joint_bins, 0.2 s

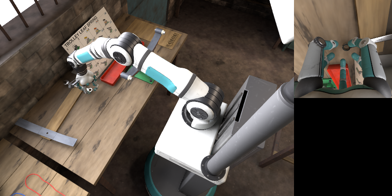R joints 2 66 63 0 53 62, 725 -22 905, -5 0 -100, 44 -90 -2, 52, tips 0 -34 146, 33 -11 147, 20 28 146, -20 28 147, -32 -11 146. Torso joints 810. Base. Camera 75 448 1923, 25 -47 -85, -89 -46 0

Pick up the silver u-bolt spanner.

128 132 124 128 130 130 85 128 128 128 128 128 128 128 128 128 128 128 128 128 128 128 128 128 128 128
